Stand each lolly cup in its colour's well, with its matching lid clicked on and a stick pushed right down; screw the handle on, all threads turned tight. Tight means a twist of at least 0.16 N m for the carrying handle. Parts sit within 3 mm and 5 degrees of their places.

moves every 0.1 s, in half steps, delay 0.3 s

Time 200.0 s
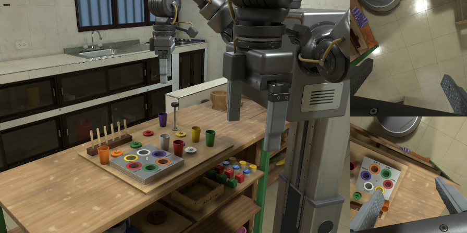C520 R490563498501600500487500401083e483470556 L527551366500600500527500404110e588464359

R485582582500528500500e476560563
R492582583500528500495
R501580583501526501500
R506580583501526501496
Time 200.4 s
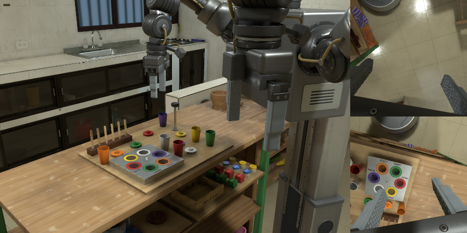C520 R484580514500600500469500405073e476481568 L527551366500600500527500404110e588464359

R514580585500526500500
R518580584500528500500e499590582
R525576579500526500500e507580575
R531572577500526500500e512534547
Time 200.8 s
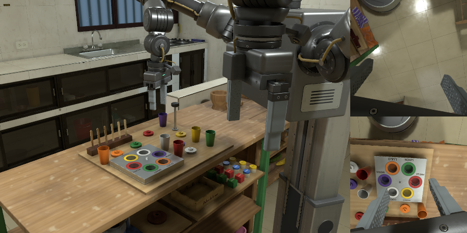C520 R484596530500600500452500412064e473495581 L527551366500600500527500404110e588464359

R533568574501524501500e511498523
R533564571501524501497e515518535
R536564571500524500497e532568575
R540570575500526500500e554604612
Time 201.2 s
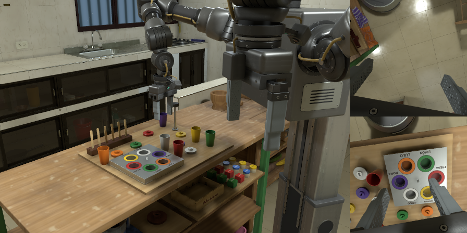C520 R489612546501600500436500423064e474509595 L527551367500600500527500404110e588464359

R542578579499526501500e574616618
R539586577499528501500e590612605
R531582560500524500500e579592580
R520572537501516501500e558574547
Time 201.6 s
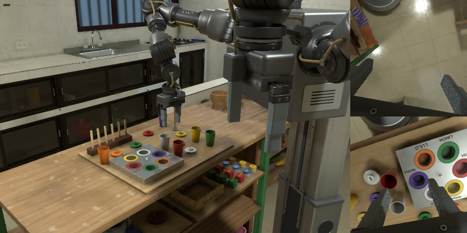C520 R496625560501600500424500435061e480519608 L527551366500600500527500404110e588464359

R508550517501510501500e532546521
R501526504e511520506
Re504506501
hold
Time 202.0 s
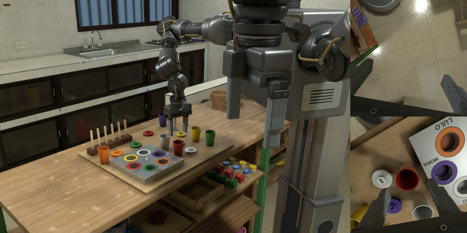C520 R502641573500600500415500448061e495539625 L527550367500600500527500404110e588464359

hold
R500524500e501520496
R499546496e499534493
R499550496e497534491
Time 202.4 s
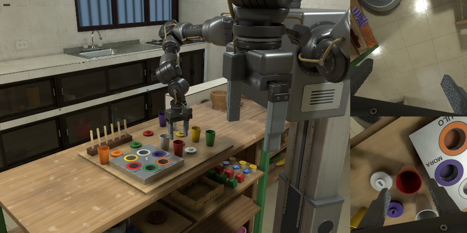C520 R502645573500600500414500449061e497541626 L527551366500600500527500404110e588464359

R499536499500498500481
R499522501
R500510500500500500500
hold
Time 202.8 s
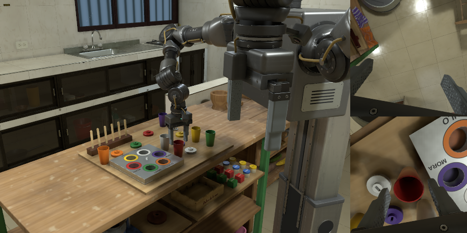C520 R502652573500600500414500449061e497546625 L527551366500600500527500404110e588464359

hold
R500500500
R500500500500500500495
hold
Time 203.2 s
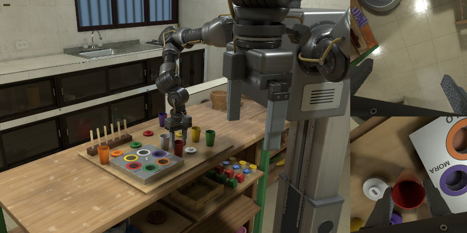C520 R502654573500600500414500449046e496548624 L527551367500600500527500404110e588464359

hold
hold
R499476499500504500500
R493448496500508500500
R475430483500512500500
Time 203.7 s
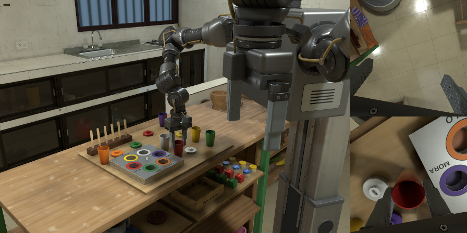C520 R502654573500600500414500449046e496548624 L527551366500600500527500404110e588464359

R456430467500516500500
R435450451500518500500
R421474443501520499500
R411494436501520499500e430488426
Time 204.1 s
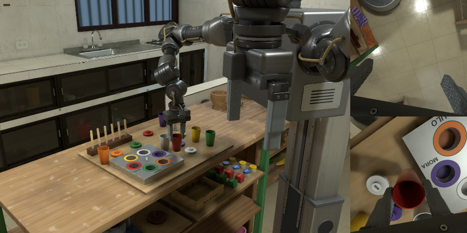C520 R499644571500600499411500454046e496544625 L527551367500600500527500404110e588464359

R410504434500520500500e437494425
R411508436499520501500e447498429
R414508436499520501500e452502429
R414510436500520503500
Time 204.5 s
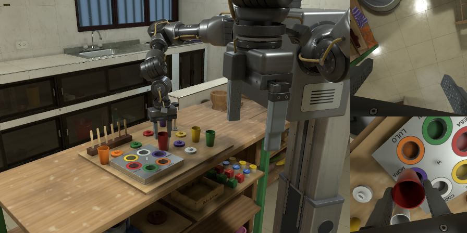C520 R483640560501600500406501467046e485540614 L527551366500600500527500404110e588464359

R417512439501518501500
R431518450500514500500
R452522466499508501500
R475516483499504501500
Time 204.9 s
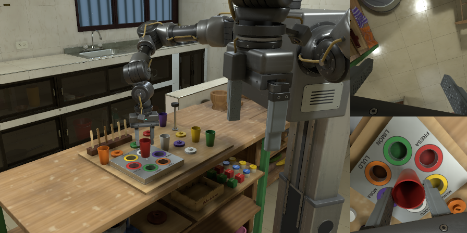C520 R466642547500600500402500480046e474540600 L527551367500600500527500404110e588464360

R493506496
hold
hold
hold
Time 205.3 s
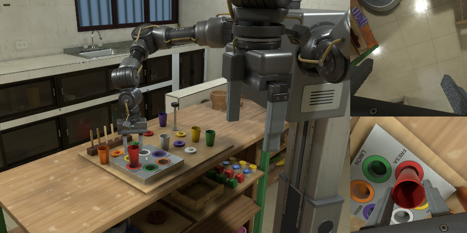C520 R457645541500600500401500486046e470542591 L526551366500600500527500404110e588464360

R499504499
R497510500
R499520501
R499528501
